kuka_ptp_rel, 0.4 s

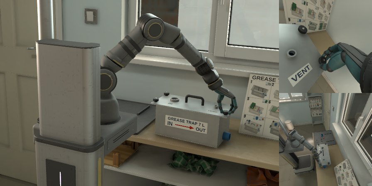R joints 55 36 14 94 -59 31 79, 415 -402 169, 0 1 -100, 22 -97 -1, 19, tips 8 24 104, 19 55 105, 3 56 104. Torso joints 575. Base. Camera -1167 -706 692, 88 39 -28, 42 -91 3

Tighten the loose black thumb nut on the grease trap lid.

PTP_REL {A1 -4.60, A2 5.51, A3 -0.92, A4 -9.73, A5 4.37, A6 16.60, A7 12.89}
GRIP(4.5)
SET_thumb({thumb_x 2.9, thumb_y -0.8, thumb_z 0.6})
SET_middle({middle_x -0.1, middle_y 1.6, middle_z 0.6})
